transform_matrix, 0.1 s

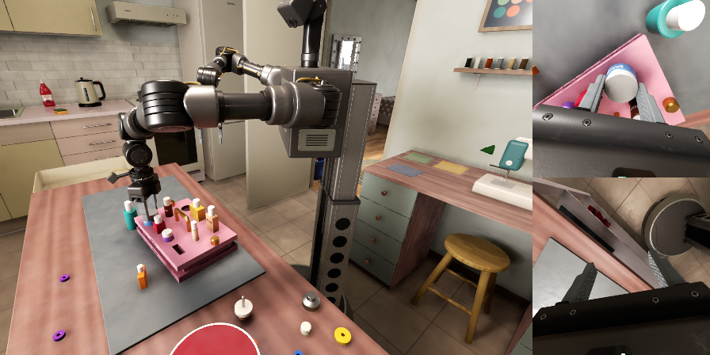R 448 -240 1042, 0 0 -100, -100 0 0, 80. L 588 225 943, 0 1 -100, -9 -100 -1, 47. Base. Camera 249 952 1413, -5 -90 -43, -100 5 2
right matrix: 0.001 -1.000 0.000 0.448 -1.000 -0.001 0.001 -0.240 -0.001 0.000 -1.000 1.042; gripper: 0.080
left matrix: 0.996 -0.085 -0.002 0.588 -0.085 -0.996 0.008 0.225 -0.003 -0.008 -1.000 0.943; gripper: 0.047
base: 0.000 0.000 0.000

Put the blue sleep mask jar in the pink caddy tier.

right matrix: 0.001 -1.000 0.000 0.448 -1.000 -0.001 0.001 -0.240 -0.001 0.000 -1.000 1.043
left matrix: 0.996 -0.085 -0.002 0.588 -0.085 -0.996 0.008 0.225 -0.002 -0.007 -1.000 0.939; gripper: 0.043
